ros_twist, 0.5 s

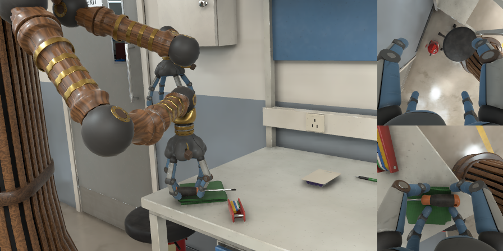R 471 -106 44, 0 0 -100, -76 65 0, 76, tips 0 -48 179, 47 0 178, 0 48 179, -47 0 179. L 415 525 228, 0 0 -100, 47 -88 0, 195, tips 0 110 179, 110 0 179, 0 -110 179, -110 0 179. Camera 490 -1359 531, 0 98 -22, 100 -1 -6

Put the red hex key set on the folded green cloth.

right_twist: {linear: {x: 0.013, y: -0.010, z: 0.078}, angular: {x: 0.00, y: 0.00, z: 0.00}}
right_gripper: {position: 0.080}
right_thumb: {thumb_x: 0.000, thumb_y: -0.005, thumb_z: 0.001}
right_index: {index_x: 0.004, index_y: 0.000, index_z: 0.002}
right_middle: {middle_x: 0.000, middle_y: 0.004, middle_z: 0.000}
right_ring: {ring_x: -0.004, ring_y: 0.000, ring_z: 0.001}
left_twist: {linear: {x: 0.000, y: 0.000, z: 0.000}, angular: {x: 0.00, y: 0.00, z: 0.00}}
left_gripper: {position: 0.195}
left_thumb: {thumb_x: 0.000, thumb_y: 0.000, thumb_z: 0.000}
left_index: {index_x: 0.000, index_y: 0.000, index_z: 0.000}
left_middle: {middle_x: 0.000, middle_y: 0.000, middle_z: 0.000}
left_ring: {ring_x: 0.000, ring_y: 0.000, ring_z: 0.000}
